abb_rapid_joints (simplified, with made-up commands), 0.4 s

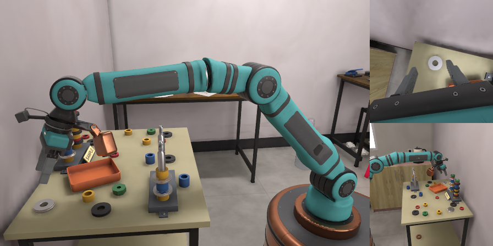R joints -19 38 55 6 62 165, 1048 361 111, 37 23 -90, 53 -85 0, 66. Camera 669 1002 489, 1 -94 -35, -100 0 -1
MoveAbsJ [-18.9,38.1,54.7,6.3,62.0,165.5], v10, fine, tool0;
g_MoveTo 65.6;

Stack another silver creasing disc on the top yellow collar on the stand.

MoveAbsJ [-18.9,39.3,57.3,5.6,57.6,166.7], v150, fine, tool0;
